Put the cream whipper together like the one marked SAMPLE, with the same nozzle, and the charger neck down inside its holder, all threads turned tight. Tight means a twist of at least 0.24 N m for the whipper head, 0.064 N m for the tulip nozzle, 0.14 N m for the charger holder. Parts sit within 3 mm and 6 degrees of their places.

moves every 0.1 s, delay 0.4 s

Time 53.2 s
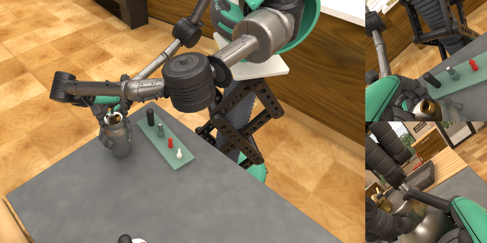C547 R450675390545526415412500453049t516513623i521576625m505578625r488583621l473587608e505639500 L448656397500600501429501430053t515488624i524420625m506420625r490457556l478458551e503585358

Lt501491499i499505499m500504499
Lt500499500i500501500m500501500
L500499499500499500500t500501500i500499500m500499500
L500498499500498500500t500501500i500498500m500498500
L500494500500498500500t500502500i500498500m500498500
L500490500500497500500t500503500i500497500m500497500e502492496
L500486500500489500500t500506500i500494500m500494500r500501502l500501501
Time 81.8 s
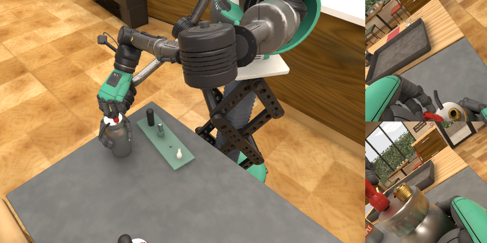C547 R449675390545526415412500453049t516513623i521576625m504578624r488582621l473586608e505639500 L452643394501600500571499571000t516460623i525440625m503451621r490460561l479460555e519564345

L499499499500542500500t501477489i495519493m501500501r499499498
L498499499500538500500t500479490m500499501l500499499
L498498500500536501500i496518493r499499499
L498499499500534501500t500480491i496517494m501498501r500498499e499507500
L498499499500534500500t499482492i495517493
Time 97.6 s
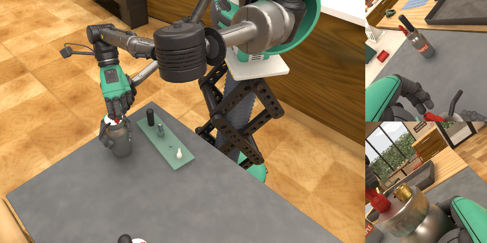C547 R450675390545526415412500453048t516513623i520576625m505578624r488582621l473586608e505640500 L451643394500600500468500595028t515474625i524432625m506432625r490460566l478460559e500571361

hold
L499499500t500494500i500504500m500505500e499494502
L500499500500501500500i500504500m500505500e499494502
L499499500t500497500i500504500m500504500e500495501
L500500500500501500500t500496500i500504500m500505500e500496501
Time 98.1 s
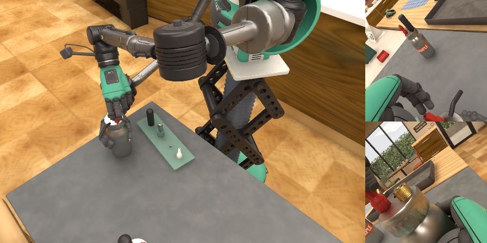C547 R450675390545526415412500453048t516513623i520576625m505578624r488582621l473586608e505640500 L451644394500600500468500595021t515471624i524435625m506434625r490460566l478460559e500569362

L500500500500502500500t500495500i500504500m500505500e500499500
L500500500500505500500t500501500i500504500e501499499
L500501500500514500500t501485495i498507498m500506497r500500499l501500499e504497495
L499500500500526500500t504470486i497514494m499513493r500500497l501500498
L499500500500539500500t505463481i497517492m499515491
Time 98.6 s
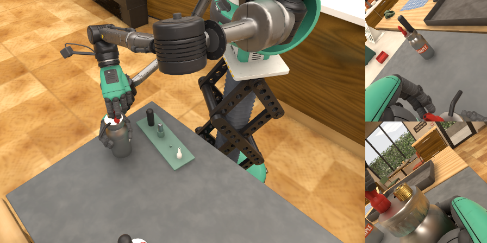C547 R450675390545526415412500453048t516513623i520576625m505578624r488582621l473586608e505640500 L451643394500600500470500596011t515466625i524440625m506441625r490460566l478460559e500567362

L500499499499548500500t504466482i497517492r500500497l501500497
L500499499499553501500t504464481i496519492m499516491r500500497
L500499499500555501500t504465481l500500498
L500499499500556500500t504467483i496518492m500515492r500500497l500500498e542497468
L500499499500555500500t503469485m502511495l500500498
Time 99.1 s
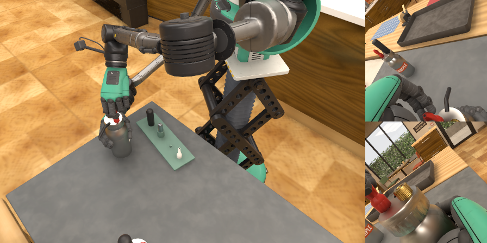C547 R450675390545526415412500453048t516513623i520576625m505578624r488582621l473586608e505639500 L451644394501600500524500597005t516463623i525442625m506443624r490460563l479460557e506564356

L500499499500555501500t502471486m501508496r500499497l500499498e551515469
L500499499500554501500t498473487i497517493m499505497r500499497l500499498
L500499498500549501500t497476489i498516494m500503498l500499498
Rt501541490i500478495m499486496 L499499499500544500500t497479491i498515495m500502499r500499498
L498499500500540500500t496480492i497517494l500499499
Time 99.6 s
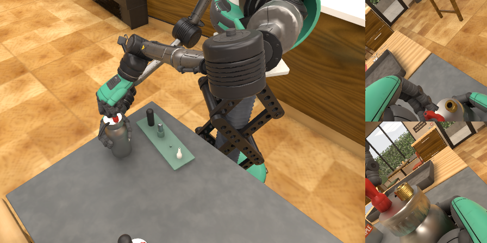C547 R449675391545526415412500453048t516513623i520576625m506578624r488582621l473586608e505640501 L452644394501600500595499532003t519462623i523439626m506448623r490460559l479460553e528566340

L498499500500537501500t496481492r499499499
L498499500500535501500t497481492i497516494r499498499
Re500499500 L499499499499535501500t497482492i497515494m501503498e496510500
Re500498500 L499499499499538500500e492520501
L499499500500541500500e486524504
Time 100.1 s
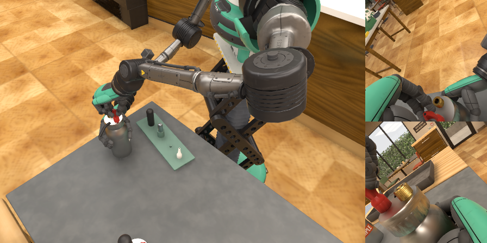C547 R450675391545526415412500453048t516513623i521575624m505578624r488582621l473586608e505640501 L452644393501600500589499455004t517462624i524440626m505446624r490458556l478458551e538568335

L500499500500545500500t498479491i497516494m500505498
L500500501500550500500t498477490i497517493m500506497
L500500502499555499500t498476490i496518493m500507497
L500500502499556499500i495517493
L500500501499555499500e458503528
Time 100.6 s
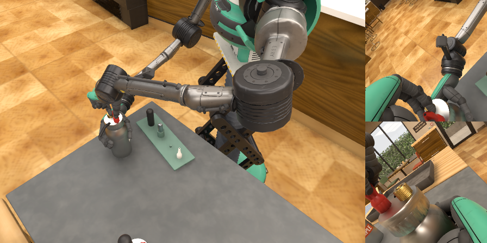C547 R450675390545526415412500453048t516513623i521575624m505578624r488582621l473586608e505639500 L451644393500600500539500408005t516462623i525440626m506445624r490457556l478458551e533576337

L501500501499552500500t501479491i496514494m500506497
L501500501499544500500t501480492i497514495m500506498e469497526
L501500500499532499500i497513495m500505498
L502500500498519499500t500481493i496514495
L502500500498509500500t500482493i496512495m500504498
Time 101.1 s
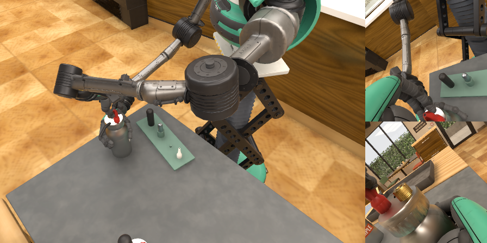C547 R450675390545526415412500453048t516513623i521575624m505578624r488582621l473586608e505640501 L451644393499600501446500416004t514462624i525441625m506445624r490457556l478458551e512579349

Lt500483494i496512496
Lt500483494i497511496m501503499
Lt500484494m501502499
Lt500491497i498506498
Lt500499500i500501500m499501500
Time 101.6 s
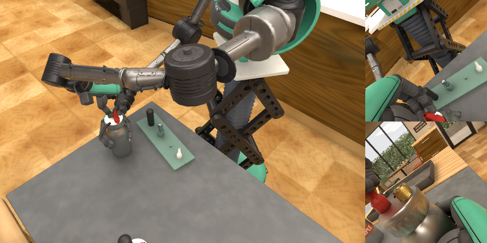C547 R450675390545526415412500453048t516513623i521575624m505578624r488582621l473586608e505640501 L451644393499600501422500438005t514463624i525441625m505445624r490457556l478458551e506579355

Lt500501500i500499500m499500500
L501500499499499499500t500501500i500499500m500498500
L501500499500496499500t500501500i500498500m500497500
L501500499500492500500t500502500i500497500m500496500
L500500498500483500500t500507499i500492499m500490500r500501502l500501501e510496490
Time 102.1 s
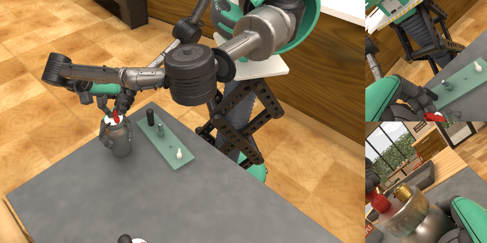C547 R450675390545526415412500453048t516513623i521575624m505578624r488582621l473586608e505640500 L451644394499600500422500438008t514465625i525440626m505445625r490457556l478458551e505579355

L500500498500472500500t501510499i499493499m501487500r500502506l500500503
L500499499500462500500t501507500i499495500m501490501r500501504l500501504
L500500499500455501500m501496500r501503504l501503504
L500500499501454501500m500500501r500502504l501502505e537496474
L500499499501456501500t500499500m500501500
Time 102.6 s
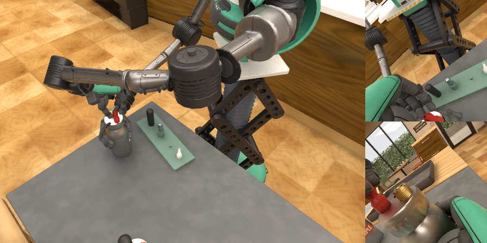C547 R450675390545526415412500453048t516513623i521575624m505578624r488582621l473586608e505639500 L451644393500600500439500421023t514472624i525433625m505435624r490458558l478459552e510578351

L500499500501463500500r500500502
L500499500501474500500r500500502l500500502
L500500500501485501500r500499502
hold
hold
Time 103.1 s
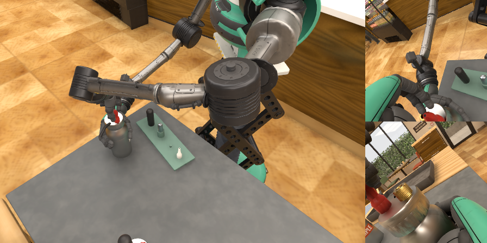C547 R450675390545526415412500453048t516513623i521575624m505578624r488582621l473586608e505640501 L451644393500600499511499401029t515475624i524432626m506431625r490461564l479461558e526577340

Ri499479496l499498501 L499500500500500500500
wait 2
Lt500495500i500506500m500505500
Rl500499500
Lt500495500i500506500m500505500
L500500500500501500500t500496500i500506500m500505500
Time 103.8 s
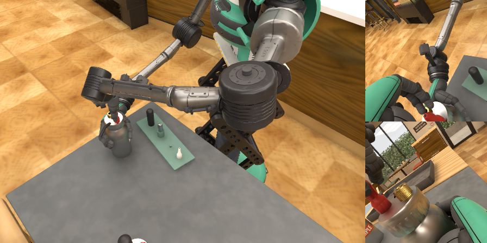C547 R450675390545526415412500453048t515513623i521575624m505578624r488582621l472586609e505640501 L451644393500600500525500403028t515475624i524432626m506431625r490460566l478461560e530577338

Lt500496500i500506500m500505500
L500500500500502500500t500496500i500506500m500505500
L500501499500503500500t500496500i499501499m500505500
L499501499500506500500t500499500i499504499m501500500
L499501499500517499500t502485494i498511496m500507496r500500499l501500498
